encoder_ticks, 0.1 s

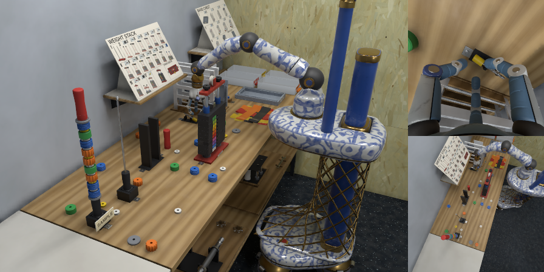R joints -1 60 -2 68 2 50 -1, 659 -1 66, 4 0 -100, 100 0 4, 35, tips 0 -26 147, 22 13 147, -22 13 147. Torso joints 586. Base. Camera -247 1770 955, 39 -80 -46, -90 -44 0
2038,2728,2027,2818,2074,2619,2034,35,0,-26,147,22,13,147,-22,13,147,586,0,0,2048

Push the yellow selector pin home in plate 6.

2040,2740,2030,2819,2072,2606,2026,36,0,-26,147,23,13,147,-22,13,147,586,0,0,2048
